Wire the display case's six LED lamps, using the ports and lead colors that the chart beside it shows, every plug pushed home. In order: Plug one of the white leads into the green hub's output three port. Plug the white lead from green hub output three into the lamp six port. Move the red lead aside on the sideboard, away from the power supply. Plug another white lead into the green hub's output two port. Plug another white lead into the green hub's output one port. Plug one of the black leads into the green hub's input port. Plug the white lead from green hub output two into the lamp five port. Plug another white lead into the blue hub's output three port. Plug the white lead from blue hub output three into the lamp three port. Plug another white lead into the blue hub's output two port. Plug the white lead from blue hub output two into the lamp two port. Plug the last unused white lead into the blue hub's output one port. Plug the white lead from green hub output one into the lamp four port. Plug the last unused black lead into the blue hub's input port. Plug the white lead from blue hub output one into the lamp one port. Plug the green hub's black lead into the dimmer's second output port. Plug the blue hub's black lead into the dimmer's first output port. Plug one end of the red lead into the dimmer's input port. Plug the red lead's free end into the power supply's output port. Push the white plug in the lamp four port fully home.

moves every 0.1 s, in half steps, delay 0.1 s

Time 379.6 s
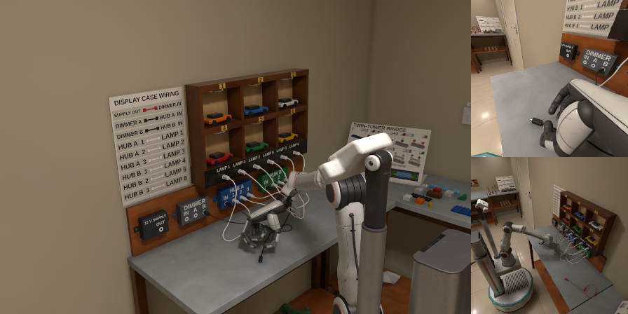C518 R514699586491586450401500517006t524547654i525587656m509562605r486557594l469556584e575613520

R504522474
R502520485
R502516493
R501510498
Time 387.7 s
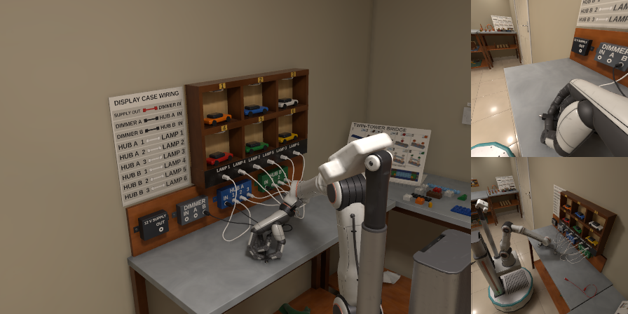C518 R519705580497587450400500506000t524552653i526582656m509561596r486557586l470557578e575613522

R501472498t501507498i501494497m500500496r499501496l500501497
R502442500500504500500m500501496r499501496l500501497
R504412499500524500500i501493497l500501497
R506396499500546500500m500502498r500502498
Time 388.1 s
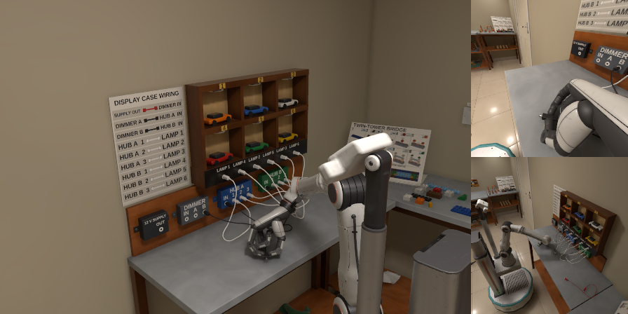C518 R519697580495587450401500510000t525553654i526582656m509562591r486558581l469558574e576611515

R505398497500556498500t501507497i501492497m500502498l500501499
R500410500499556496500t502509496i502491496r500502499
R492424502498550490500t501511495i502489494
R486440503498542484500t502513494i503488493
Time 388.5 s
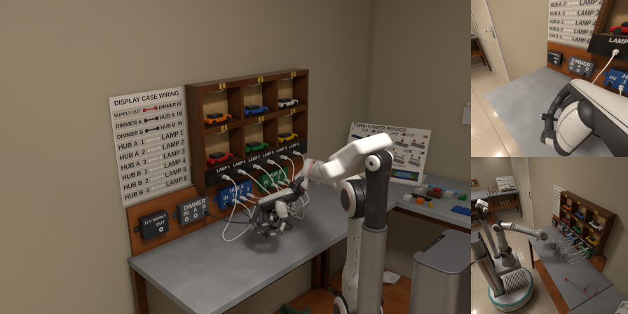C518 R519675581477587455413503549000t525553654i526582656m509564589r486560580l469560572e580609494

R481452507498538482500t502514494i503486493r500501499
R480462509498538482500t502516493i503485492
R478472510498538482500
R476480510498536482500i502484491
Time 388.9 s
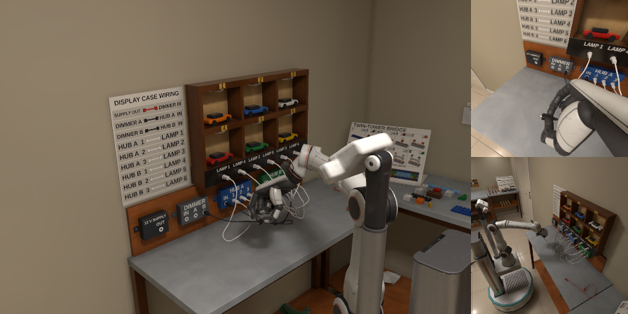C518 R514666582476588460433515572000t525553654i527582657m509564589r486561579l469560572e583610487

R474488511500534482500
R472492513501534481500
R472496513504534483500
R470500514504534484500
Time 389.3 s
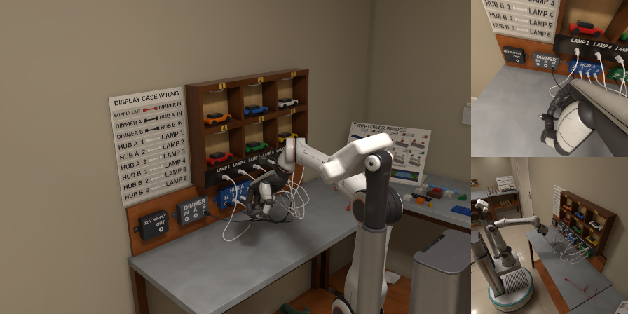C518 R509664585479591465457523587000t525553654i527582657m509564589r486561579l469560572e585610488

R470504512506534484500
R468506512509536485500
R466508513511536487500
R464510513513536486500
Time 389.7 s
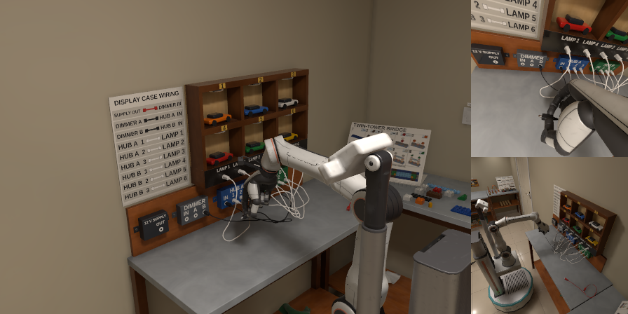C518 R502665589481595475485522596000t525553654i527582657m509564589r486561579l469560572e585610491

R464512513516534488500
R464514513520534489500t503516492
R463516515522536490500
R461518516525536492500
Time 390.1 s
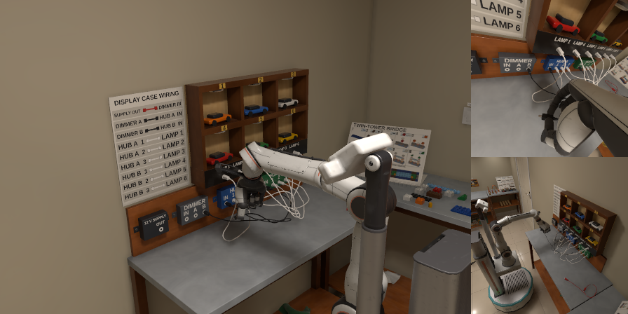C518 R494668593485599492513510599000t525553654i527582657m509564589r486561579l469560572e581609496

R461522516530534495500
R459524516534534496500
R455526517538536497500
R451530520543536500500
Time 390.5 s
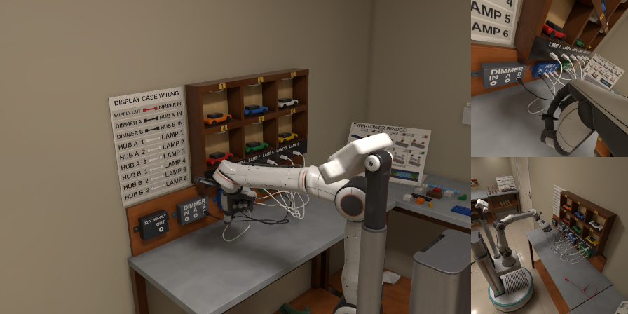C518 R485672598489598519539486591000t525553654i527582657m509564589r486561579l469560572e571610502

R449536527548534503500
R443540537551534506500
R442542547549530508500
R441542560546526509500
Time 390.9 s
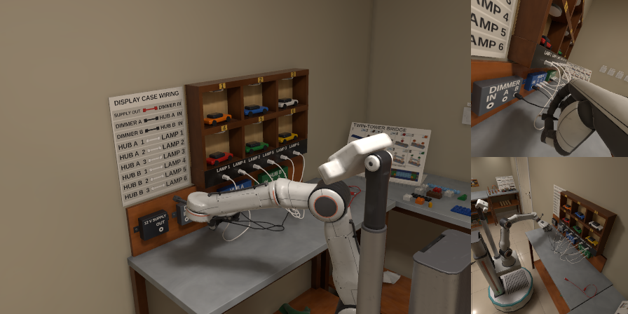C518 R473678606495584555561459568000t525553654i527582657m509564589r486561579l469560572e549616510

R446532565531518507500t504516493
R450522564516510504500
R462508553
R474500537
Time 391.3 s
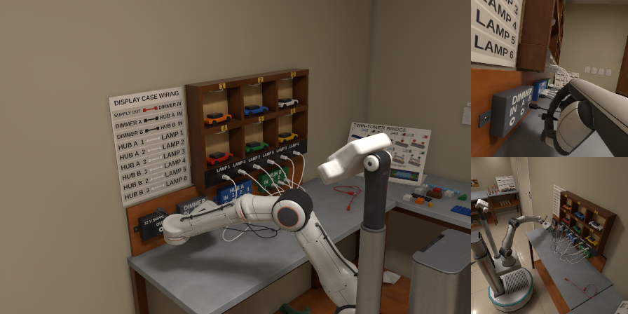C518 R460683620499572570570450551000t525554654i527582657m509564589r486561579l469560572e531627518

R487496522500498500500
R498498509
Rt503515492
Rt503511495i500488494m500500499
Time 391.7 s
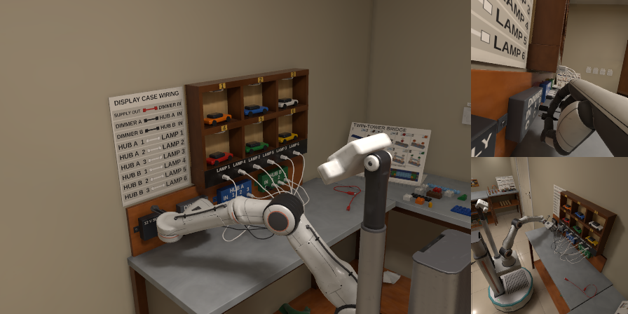C518 R457683624499571570570450552000t525554654i527582657m509564589r486561579l469560572e529629520

Rt503506497i500492496r499501499l500500499
hold
Rt502507497i501493497
R504498499l501500500
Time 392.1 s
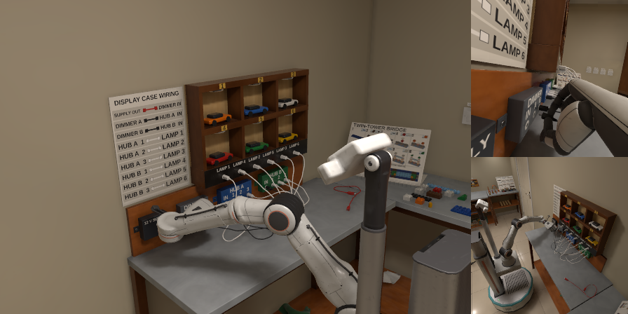C518 R457683624499571570570450552000t527553654i526582656m509564588r485562579l468560571e530628520

hold
hold
R501498506487494491500
R499496513479490482500
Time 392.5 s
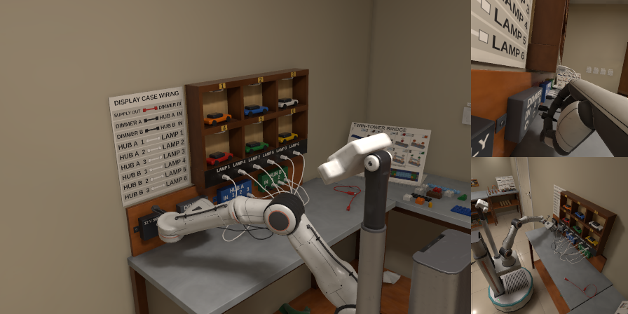C518 R457684624499572569569450553000t527553655i526582657m509564588r485562579l468560571e530628520

R499496513485492487500t501508496i502492496m500500501l501500501
R498498507t500507497i501493497
R497498505
R497496505
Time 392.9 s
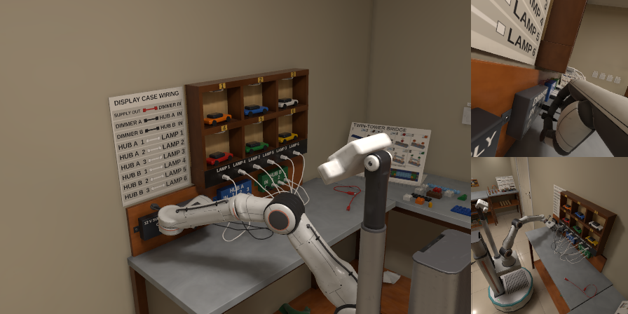C518 R456684626502578562562450560000t526553654i526582657m509564589r485562579l469560572e530629521

R497498505t501507497i501493496
R497498505
hold
Rt501508496i501492496
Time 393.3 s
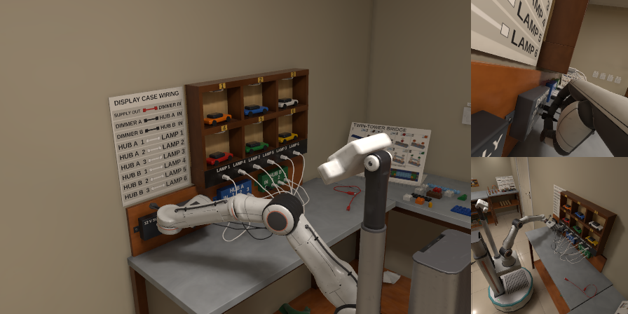C518 R455683627502578562562450560000t526553654i526582656m509564589r485562579l469560572e529630522

Rt502510496i502490496
Rt502511495i502489495
Rt502514493i503487493
R499500504t502516493i503485492
R498500507t502516492i503484491
R496502507
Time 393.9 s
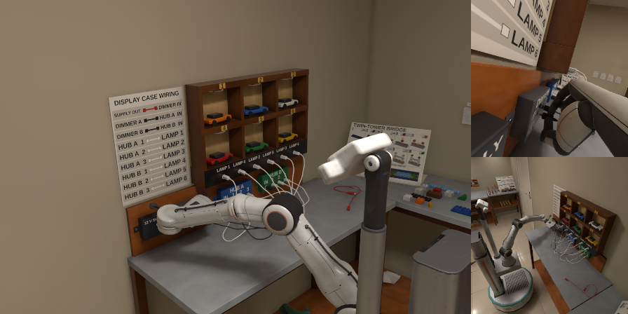C518 R455684628502578562562450560000t526553654i526582656m509564589r485562579l469560572e528630522

R494502508
hold
hold
hold
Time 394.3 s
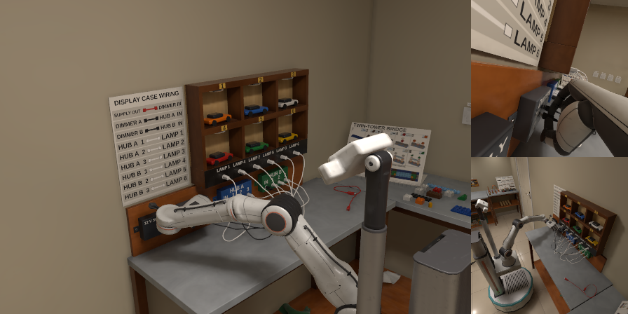C518 R455684628502578563563450560000t525553654i526582656m509564589r485562579l469560572e528630522

R496500507
R494500510
R492502510
R494502510
hold
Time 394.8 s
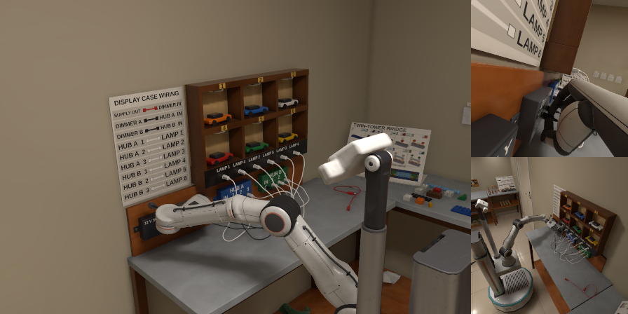C518 R454684629502578563563450560000t525553654i526582656m509564589r485562579l469560572e527631523

hold
R499500504t502508496i502492496
R502500501t501500500i500499500l500500501
Rt500499500i500501500l500500501
Rt500498500i500502500l501500500
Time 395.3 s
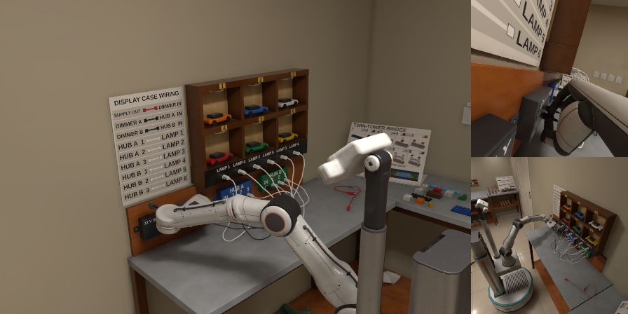C518 R454684629502578563562450560000t525552654i526583656m509564589r485562579l468560572e527631523

Rt500498500i500502500l501500500
Rt500497500i500502500
Ri499502500
hold
Rt500498500m500498507r500497506l501497504
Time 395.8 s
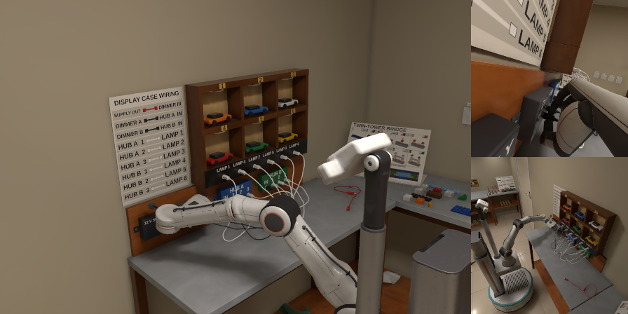C518 R454684629502578562562450560005t525549654i525586656m509564589r485562579l468560572e527631523

Rm500499508r500498505l502495505
R505496495m500499508r500497510l501498505
R511484477m500500509r500499506l501499503
R522470455498500500500r500499503l501500502
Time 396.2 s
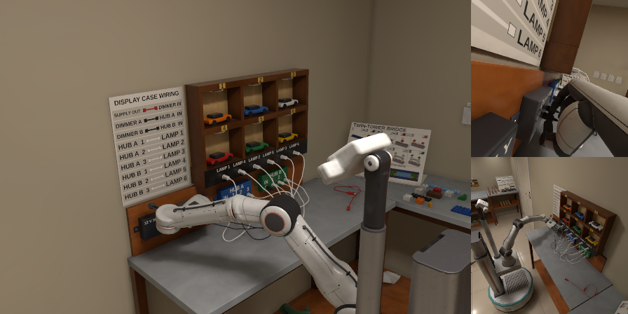C518 R455683627502578562562450560006t525547654i525586657m509562599r486558588l469556578e528630522

R543464434484500504500m500499505r500500503l500501505
R563470423467500508500m499500503r500500503l500501504
R581482418453500512500t499500500l500501504
R588498423443500512500r500500503l501500502
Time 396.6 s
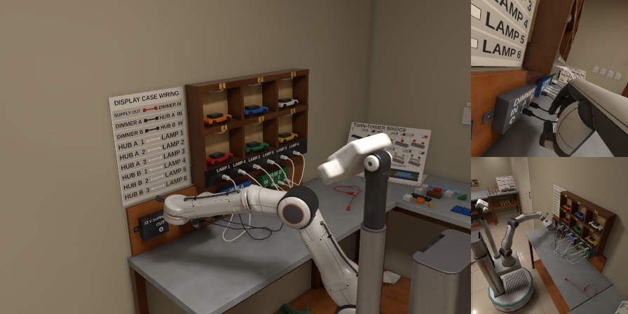C518 R467678611497589546564467569006t525547654i525587657m509562604r486558591l469557583e544618513

R588510433435500514500m500500501r500499502l501499501
R585520442434498516500l501499501
R581528453434494518500r500499501
R579532462437490520500
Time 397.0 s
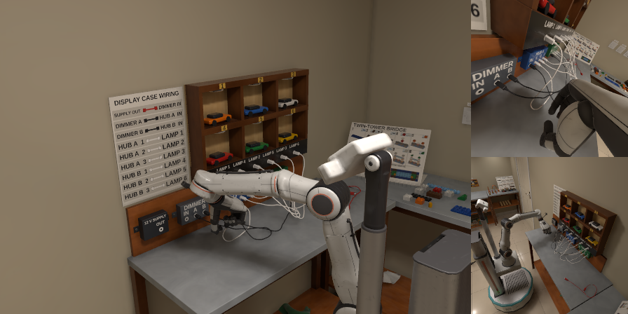C518 R484683595485599501563509577006t524547654i525587657m509561605r486557593l470556584e563612509

R574530473442484523500
R567524481448478523500
R560512491462472522500
R553504497473468523500
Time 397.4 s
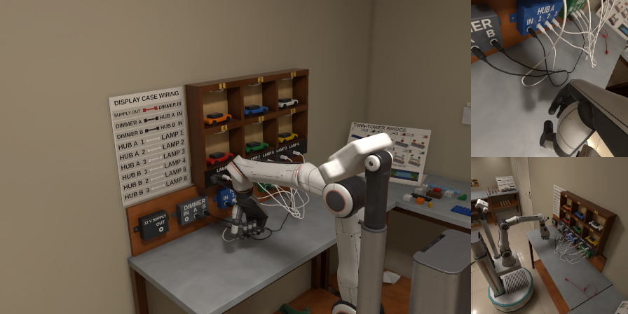C518 R498688589473588461546548575006t524547654i525587657m509561605r486557594l470556584e571610507

R546498501481464523500
R540496503487462522500
R538494505493460522500
R536494505498460525500
